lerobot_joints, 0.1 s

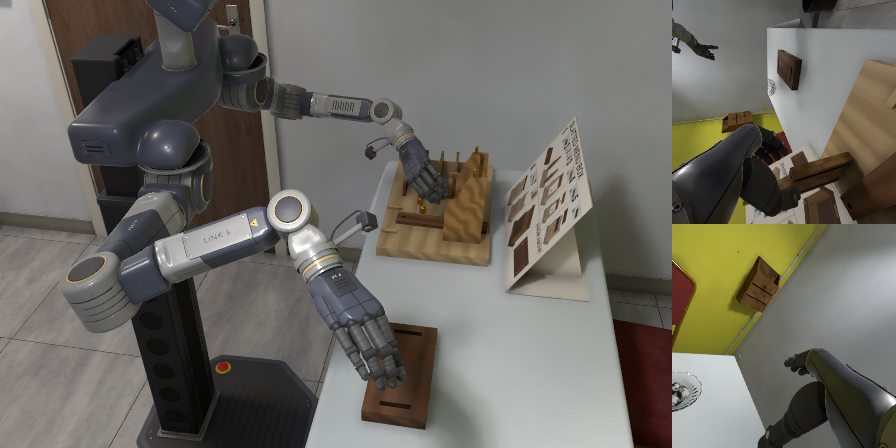R joints 88 91 -73 105 40 -79 65, 473 -540 377, 27 -32 -91, 58 -69 42, 96, tips 15 -12 123, 21 106 124, 4 106 125, -13 107 122, -28 104 102. L joints 76 59 -88 96 95 -45 -107, 544 232 169, 77 -4 -64, 6 100 0, 48, tips 15 -16 124, 21 -78 125, 4 -79 125, -12 -79 122, -27 -81 110. Torso joints 555. Base. Camera 547 -1198 1084, -15 80 -58, 99 16 -3
{"right_j1.pos": 88.5, "right_j2.pos": 91.5, "right_j3.pos": -73.0, "right_j4.pos": 105.2, "right_j5.pos": 39.8, "right_j6.pos": -79.0, "right_j7.pos": 65.0, "right_grip.pos": 100, "right_thumb_x.pos": 15.0, "right_thumb_y.pos": -12.1, "right_thumb_z.pos": 123.1, "right_index_x.pos": 21.1, "right_index_y.pos": 105.7, "right_index_z.pos": 124.2, "right_middle_x.pos": 4.0, "right_middle_y.pos": 106.3, "right_middle_z.pos": 125.3, "right_ring_x.pos": -12.5, "right_ring_y.pos": 106.7, "right_ring_z.pos": 121.6, "right_little_x.pos": -28.1, "right_little_y.pos": 104.4, "right_little_z.pos": 102.2, "left_j1.pos": 75.9, "left_j2.pos": 59.0, "left_j3.pos": -88.2, "left_j4.pos": 96.2, "left_j5.pos": 95.3, "left_j6.pos": -45.2, "left_j7.pos": -106.6, "left_grip.pos": 50, "left_thumb_x.pos": 14.7, "left_thumb_y.pos": -15.8, "left_thumb_z.pos": 123.9, "left_index_x.pos": 21.0, "left_index_y.pos": -78.1, "left_index_z.pos": 125.2, "left_middle_x.pos": 4.1, "left_middle_y.pos": -78.8, "left_middle_z.pos": 124.8, "left_ring_x.pos": -12.4, "left_ring_y.pos": -79.2, "left_ring_z.pos": 121.7, "left_little_x.pos": -27.4, "left_little_y.pos": -80.7, "left_little_z.pos": 109.6, "t1.pos": 555.4, "forward.pos": 0.0, "left.pos": 0.0, "turn_left.pos": 0.0}

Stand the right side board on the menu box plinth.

{"right_j1.pos": 88.4, "right_j2.pos": 91.5, "right_j3.pos": -73.0, "right_j4.pos": 105.1, "right_j5.pos": 39.8, "right_j6.pos": -79.0, "right_j7.pos": 65.0, "right_grip.pos": 100, "right_thumb_x.pos": 14.9, "right_thumb_y.pos": -12.0, "right_thumb_z.pos": 123.1, "right_index_x.pos": 21.1, "right_index_y.pos": 105.6, "right_index_z.pos": 124.2, "right_middle_x.pos": 3.9, "right_middle_y.pos": 106.3, "right_middle_z.pos": 125.3, "right_ring_x.pos": -12.6, "right_ring_y.pos": 106.7, "right_ring_z.pos": 121.6, "right_little_x.pos": -28.2, "right_little_y.pos": 104.3, "right_little_z.pos": 102.2, "left_j1.pos": 73.6, "left_j2.pos": 57.9, "left_j3.pos": -87.6, "left_j4.pos": 93.2, "left_j5.pos": 95.3, "left_j6.pos": -44.4, "left_j7.pos": -107.7, "left_grip.pos": 41, "left_thumb_x.pos": 14.6, "left_thumb_y.pos": -20.1, "left_thumb_z.pos": 123.8, "left_index_x.pos": 21.0, "left_index_y.pos": -73.1, "left_index_z.pos": 125.2, "left_middle_x.pos": 4.1, "left_middle_y.pos": -75.6, "left_middle_z.pos": 124.8, "left_ring_x.pos": -12.4, "left_ring_y.pos": -74.2, "left_ring_z.pos": 121.7, "left_little_x.pos": -27.4, "left_little_y.pos": -78.4, "left_little_z.pos": 109.6, "t1.pos": 555.3, "forward.pos": 0.0, "left.pos": 0.0, "turn_left.pos": 0.0}
